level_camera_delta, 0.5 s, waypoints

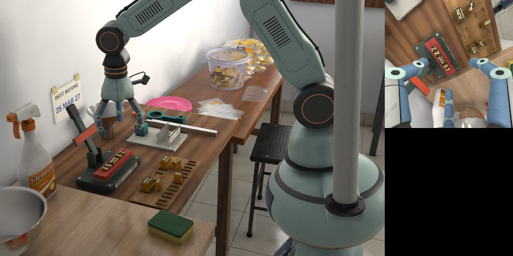R -197 592 1158, 0 100 0, 15 0 -99, 89, tips 0 -53 146, 45 26 147, -45 26 146. Base. Camera 764, 0 46 89, 100 0 0

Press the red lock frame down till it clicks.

R520480493500500499501t500500500i500500500m499500500 B500500500
